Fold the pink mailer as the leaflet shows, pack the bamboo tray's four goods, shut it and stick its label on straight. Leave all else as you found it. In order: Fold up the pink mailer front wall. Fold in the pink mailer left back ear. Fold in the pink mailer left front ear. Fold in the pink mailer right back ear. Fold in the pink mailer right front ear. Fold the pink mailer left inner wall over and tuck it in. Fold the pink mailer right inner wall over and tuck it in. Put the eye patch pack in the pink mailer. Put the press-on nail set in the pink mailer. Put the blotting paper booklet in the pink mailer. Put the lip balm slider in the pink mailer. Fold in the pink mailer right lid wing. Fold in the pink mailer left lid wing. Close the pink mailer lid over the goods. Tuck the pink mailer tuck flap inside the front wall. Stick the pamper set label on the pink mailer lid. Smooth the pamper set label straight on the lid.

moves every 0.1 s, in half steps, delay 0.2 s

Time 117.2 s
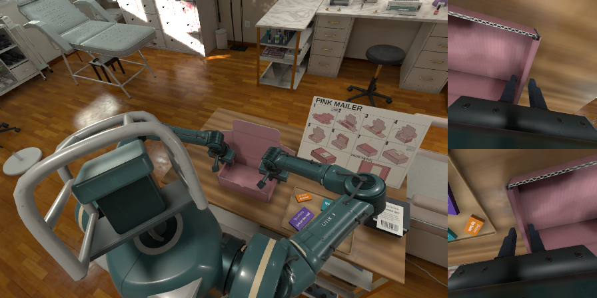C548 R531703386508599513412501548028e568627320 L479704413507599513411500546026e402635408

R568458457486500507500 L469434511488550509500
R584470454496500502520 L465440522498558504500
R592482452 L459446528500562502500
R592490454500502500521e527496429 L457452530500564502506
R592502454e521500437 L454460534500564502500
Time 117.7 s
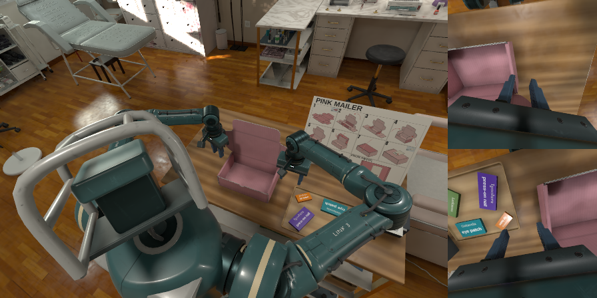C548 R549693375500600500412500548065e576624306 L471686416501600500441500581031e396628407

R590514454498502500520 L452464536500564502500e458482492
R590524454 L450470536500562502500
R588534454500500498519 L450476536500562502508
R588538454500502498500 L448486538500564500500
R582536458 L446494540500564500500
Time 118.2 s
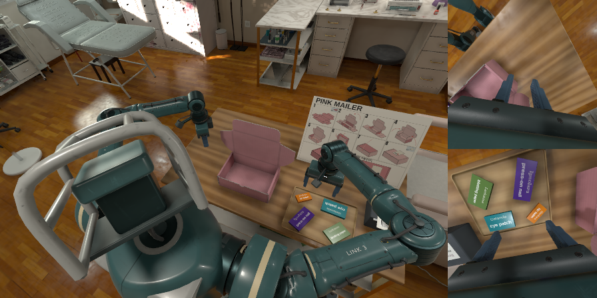C548 R573697363500600500413500549103e581627290 L458677425500600500496500600045e386625405

R553522474 L444510538500564502500
R518508491 L448524536502560502500
L467520523502538500500
hold
hold
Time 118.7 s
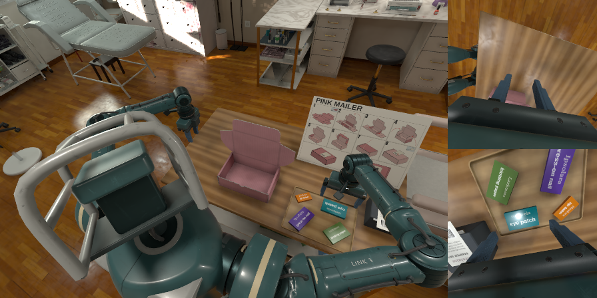C548 R585702357500600500413500549107e582630284 L445680434500600500544500590045e378628403

L502500500
hold
hold
hold
hold
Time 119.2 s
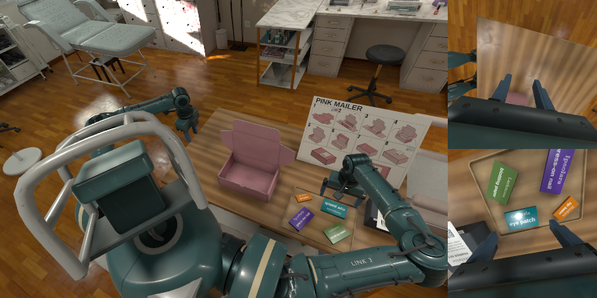C548 R584702357500600500413500549107e582629284 L445680434500600500546499589045e376628403

hold
hold
R500500498 L500498498
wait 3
R502536500
R502570500500502500500e499520516
R502578500e499520518
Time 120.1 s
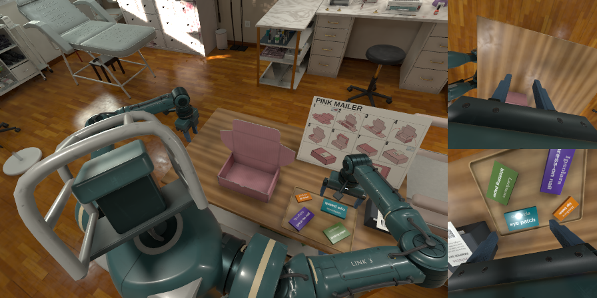C548 R585704357500600500413500549107e582630284 L445679434501600500546499589045e376628403

R502560500e499516516
R500544498
R500530500
R500516500
hold
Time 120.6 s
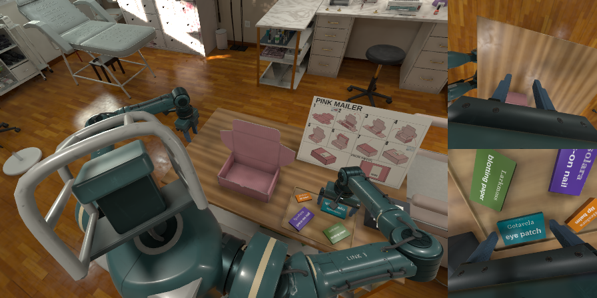C548 R585719357500600500413500550107e581635288 L445679434500600500546499589045e376628403

hold
R500500500500500502474
hold
R500500500500500500500
hold
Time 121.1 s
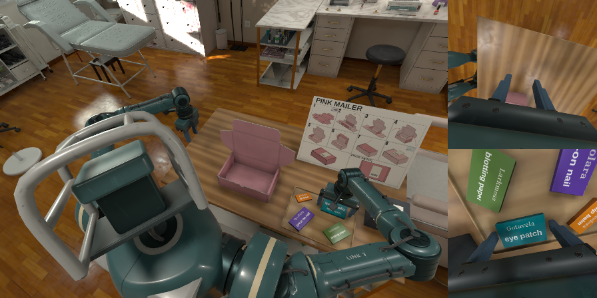C548 R585720357499600500414499550096e581635288 L445679434501600500546499589045e376628403

hold
hold
hold
R500500500500500500492
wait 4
R494466504
R483432513
R452426536
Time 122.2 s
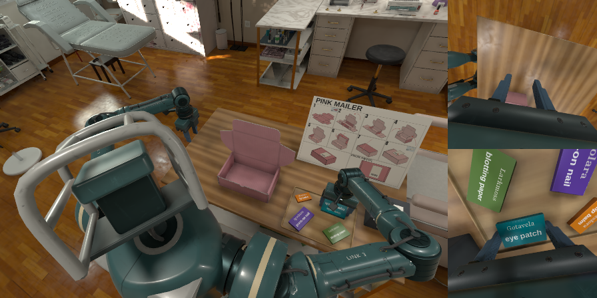C548 R585719357500600500414500550087e581634287 L445680434500600500546500589045e376628403

R424442553
R411462558500498500500e487476559
R414476552500498500500 Le502490500
R414486548
R412488550
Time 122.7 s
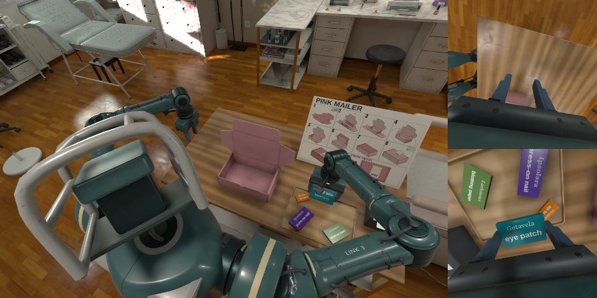C548 R568704368500600500413500550087e579628298 L445680434500600500546500589045e376628403

R405492554500498500500
R403492556
R403490556
R403490556e455496574
R401490556e447494576
